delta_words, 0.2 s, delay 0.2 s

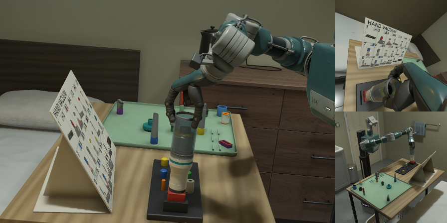R 65 360 1066, 0 100 0, -74 0 67, 48, tips 14 16 124, 24 76 125, 8 81 125, -9 41 58, -21 40 53. Base. Camera 615, 2 31 95, 100 -7 0

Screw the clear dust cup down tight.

R right 1 down 1 away 2 tipright 1 close 15t501503500i500500500m499497500r499501499l500502498 B500500500
